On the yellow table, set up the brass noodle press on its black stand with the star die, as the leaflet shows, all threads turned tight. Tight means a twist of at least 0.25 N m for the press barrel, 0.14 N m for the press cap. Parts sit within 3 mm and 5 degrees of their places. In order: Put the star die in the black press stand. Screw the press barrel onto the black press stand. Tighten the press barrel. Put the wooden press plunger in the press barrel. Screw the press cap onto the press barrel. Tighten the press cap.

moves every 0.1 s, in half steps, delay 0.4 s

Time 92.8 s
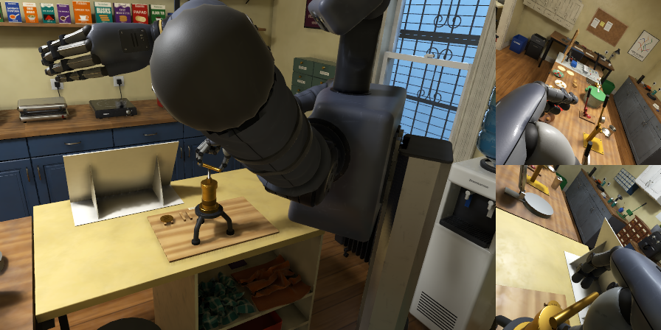C523 R474620526474597499403474495053t516513624i523580625m506580625r490540566l479539560e578561567 L434520405424537553559509580096t515512623i521394624m504394625r487393622l472396602e495512322

R498500504499530494500t500501500
R500500502500536500500
R498500500500536502500
R496498500500534502500t500501500e474496495
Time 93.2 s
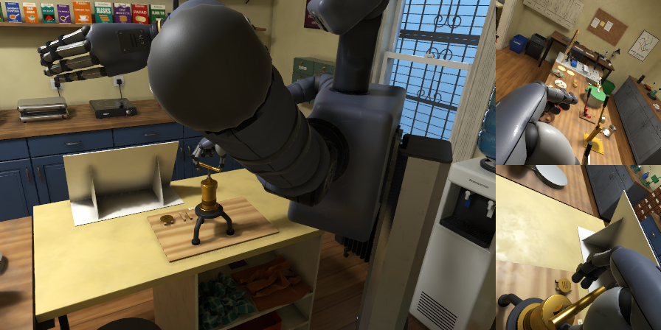C523 R473623527497600500400497500052t516513624i523580625m506580625r490540566l479539560e566557567 L433520405424537553559509580096t515512623i521394624m504394625r487393622l472396602e495512322

R496500500500534500500
R496500500502536500500
R496500498502536500500
R496500500500536500500
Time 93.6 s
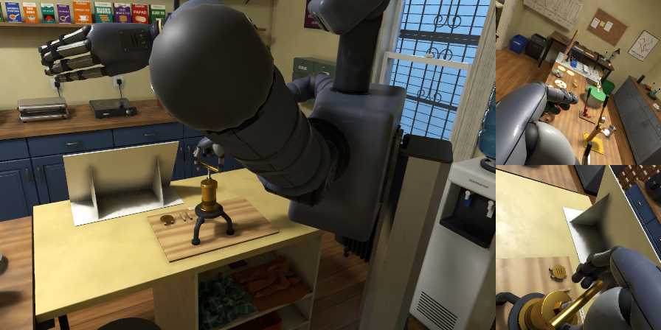C523 R473623527500600500403500524052t515513624i523580625m506580625r490540566l479539560e562558567 L434520405424537553559509580096t515512623i521394624m504394625r487393622l472396602e495512322

R498500500500536500500t503503500
R498500500500536498500t505503500
R496500500500536498500
R496500500500536500500t506503500e463498490
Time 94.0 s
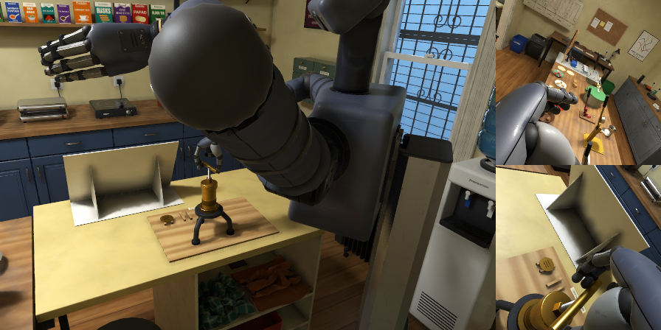C523 R472623527499600501413499549053t513512624i523580625m506581625r490540566l479539560e556557566 L433520405424537553559509580096t515512623i521394624m504394625r487393622l472396602e495511322

R496498500500534500500
R496498500500522500500t507503500m499498499
Rt510504500
Rt512504501
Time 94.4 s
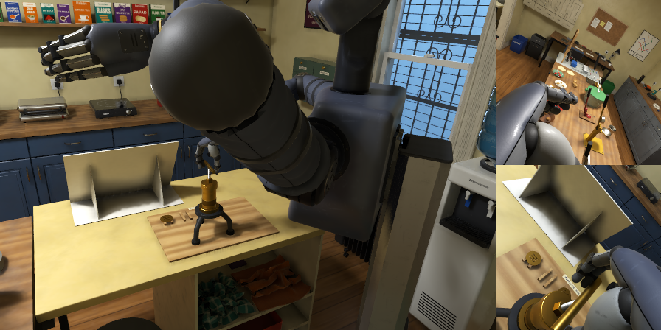C523 R472623527500600500428500570053t512513624i523580625m507581626r490540566l479539560e549559564 L433520405424537553559509580096t515512623i521394624m504394625r487393622l472396602e495511322

Rt514504501
R498498502502496500500t515505501m497497500
R498498502500458500500t516505501m497496500
R498498500500424500500t516506500m496496499
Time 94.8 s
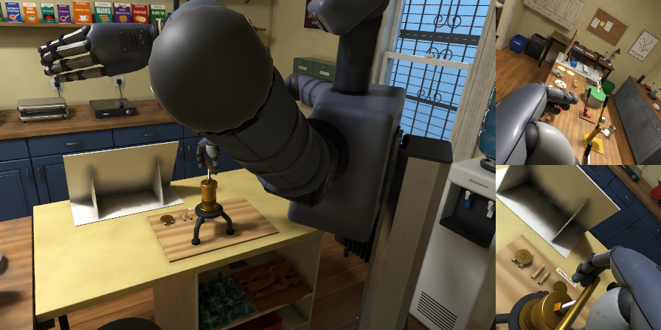C523 R472623527500600500439500580054t508512624i523580625m508582625r490540566l479539560e545559562 L433520405424537553559509580096t515512623i521394624m504394625r487393622l472396602e495512322

R500498500502442500500i501501500m498497499
R500494500t507500499i501505500m500505500
R496476498t502494500i500509500m502510501e506482503
R498456502t500492500e508474501
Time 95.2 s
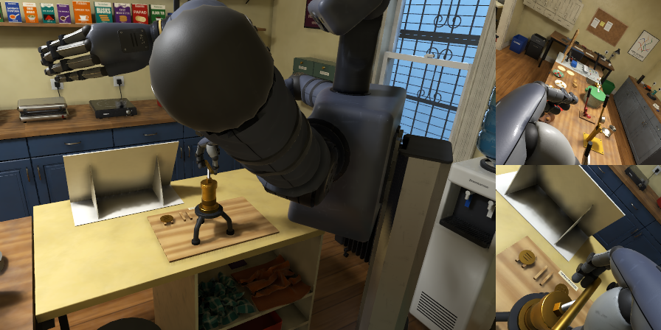C523 R471623528500600500429500570053t515513625i523580625m506581625r490540566l479539560e548558564 L433520405424537553559509580096t515512623i521394624m504394625r487393622l472396602e495512322

R507448527505500507500t499493500m501505500e538482506
R518452558510500515500t493496500e565490509
R527462583516500520500t492498500
R532476598518498522500
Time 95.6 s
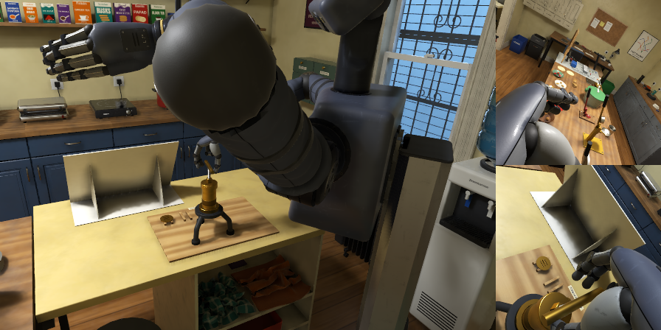C523 R471619528500600501413499549062t524510625i524587625m505585625r490540566l479539560e556555566 L434520405424537553559509580096t515512623i521394624m504394625r487393622l472396602e495511322

R530490600518498522500t497500500
R524490591518500520500
R519492568514500516500
R513496546509500511500
